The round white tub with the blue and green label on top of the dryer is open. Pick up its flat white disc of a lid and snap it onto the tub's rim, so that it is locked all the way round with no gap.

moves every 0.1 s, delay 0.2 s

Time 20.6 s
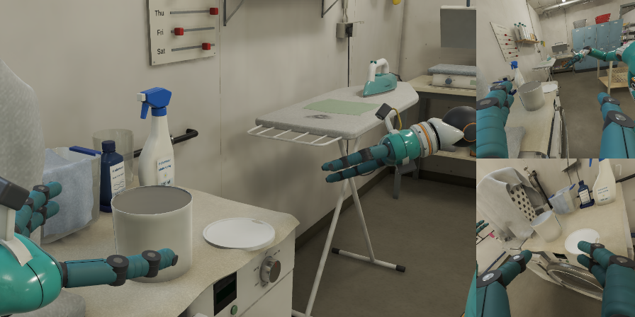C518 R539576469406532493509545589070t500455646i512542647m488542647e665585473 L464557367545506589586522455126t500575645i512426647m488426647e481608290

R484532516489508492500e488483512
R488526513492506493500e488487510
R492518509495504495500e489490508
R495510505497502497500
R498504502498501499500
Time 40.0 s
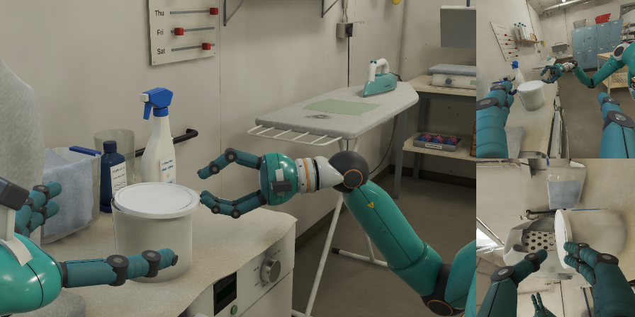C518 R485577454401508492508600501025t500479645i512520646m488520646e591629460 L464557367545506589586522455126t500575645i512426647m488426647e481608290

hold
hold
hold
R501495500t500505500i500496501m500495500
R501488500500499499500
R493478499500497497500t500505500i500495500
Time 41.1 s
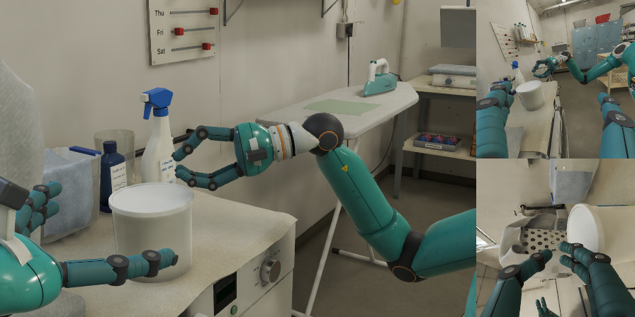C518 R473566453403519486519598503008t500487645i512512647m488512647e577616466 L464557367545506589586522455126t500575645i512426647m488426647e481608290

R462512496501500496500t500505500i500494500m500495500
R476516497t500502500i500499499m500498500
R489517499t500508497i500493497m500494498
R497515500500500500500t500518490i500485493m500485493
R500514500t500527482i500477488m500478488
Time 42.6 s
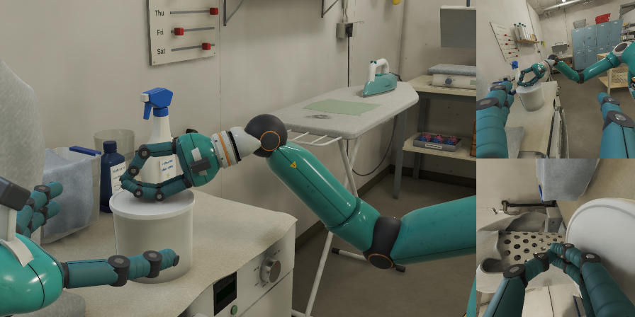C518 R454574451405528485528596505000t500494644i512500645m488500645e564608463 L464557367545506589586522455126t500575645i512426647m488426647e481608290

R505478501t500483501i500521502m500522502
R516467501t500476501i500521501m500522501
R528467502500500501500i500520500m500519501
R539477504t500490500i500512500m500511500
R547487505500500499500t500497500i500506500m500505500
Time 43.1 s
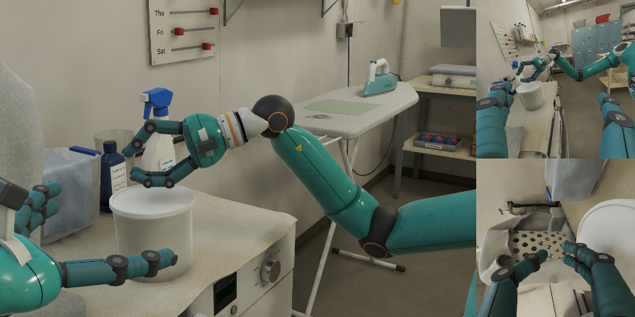C518 R459564451405528485528596504029t500475645i512520647m488521647e563603466 L464557367545506589586522455126t500575645i512426647m488426647e481608290

R551493505500500498500e525506514
R551493504
R545494503500500499500t500501500
R538495503i500499499
R527497503500500498500m500499499
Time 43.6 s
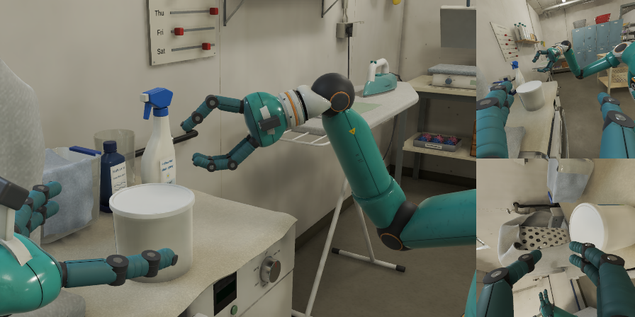C518 R484557453406529485529596505042t500470645i512529647m488529647e573604473 L464557367545506589586522455126t500575645i512426647m488426647e481608290

R517498502m500499500
R508499501
hold
hold
hold
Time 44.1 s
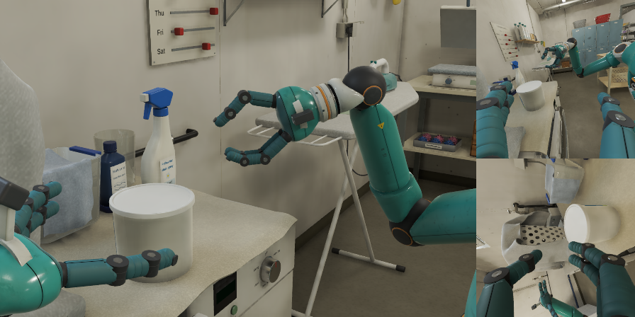C518 R494556454406531485531595505040t500471645i512528646m488528647e581604477 L464557367545506589586522455126t500575645i512426647m488426647e481608290

hold
hold
hold
hold
hold
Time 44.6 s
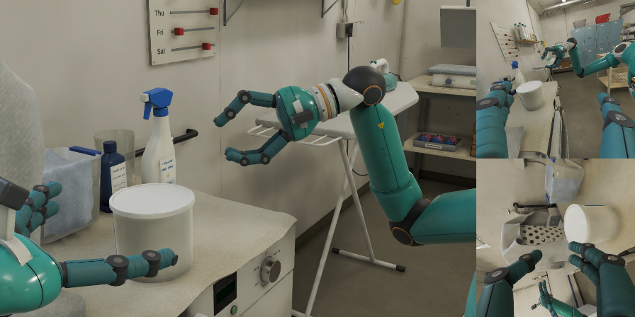C518 R494556454406531485531595505040t500471645i512528646m488528647e581603477 L464557367545506589586522455126t500575645i512426647m488426647e481608290

hold
hold
hold
hold
hold
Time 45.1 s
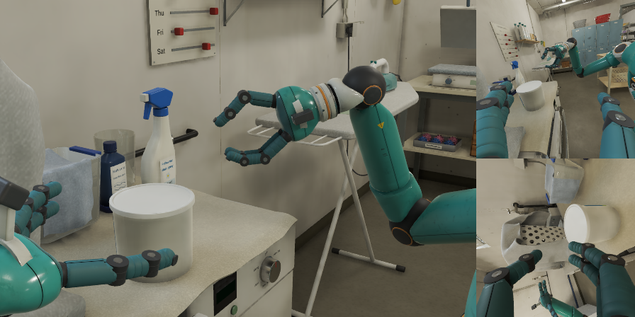C518 R494556454406531485531595505040t500471645i512528646m488528647e581603477 L464557367545506589586522455126t500575645i512426647m488426647e481608290

done
